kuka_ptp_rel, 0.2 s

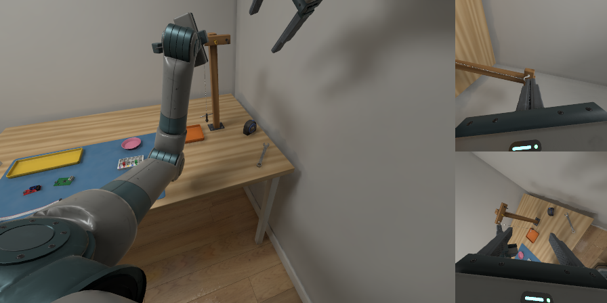R joints 128 0 -95 70 -72 59 -80, 666 233 501, 47 50 -73, -24 -72 -65, 100. L joints 54 25 2 114 -2 -89 121, 749 496 437, 89 42 -15, 0 34 94, 1. Torso joints 649. Camera 130 43 582, 66 37 -66, 49 -87 0

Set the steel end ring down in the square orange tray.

L: PTP_REL {A1 0.14, A2 -0.13, A3 -0.04, A4 -1.13, A5 -0.12, A6 1.01, A7 -0.04}
L: GRIP(0.0)
